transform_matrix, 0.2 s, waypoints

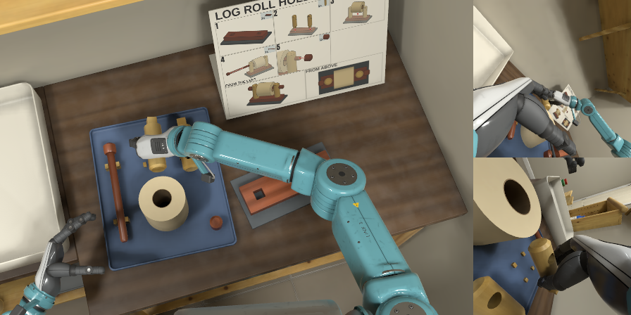R 606 64 98, 51 -2 -86, 12 99 4, 33, tips 17 23 126, 22 70 127, 4 71 128. L 391 232 188, 3 -98 17, -100 -2 9, 96, tips 15 12 123, 21 -106 124, 4 -106 125. Base. Camera 78 26 1370, 33 -10 -94, -28 -96 0
right matrix: -0.854 0.118 0.507 0.606 0.124 0.992 -0.022 0.064 -0.505 0.044 -0.862 0.098; gripper: 0.033; thumb: 0.017 0.023 0.126; index: 0.022 0.070 0.127; middle: 0.004 0.071 0.128
left matrix: 0.090 -0.995 0.035 0.391 0.177 -0.018 -0.984 0.232 0.980 0.094 0.174 0.188; gripper: 0.096; thumb: 0.015 0.012 0.123; index: 0.021 -0.106 0.124; middle: 0.004 -0.106 0.125
base: 0.000 0.000 0.000

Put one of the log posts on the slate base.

right matrix: -0.894 0.223 0.387 0.591 0.253 0.967 0.027 0.024 -0.369 0.122 -0.921 0.138; gripper: 0.018; thumb: 0.017 0.051 0.119; index: 0.021 0.057 0.124; middle: 0.005 0.058 0.124
left matrix: 0.090 -0.995 0.035 0.391 0.176 -0.018 -0.984 0.231 0.980 0.094 0.174 0.188
base: 0.000 -0.001 0.000
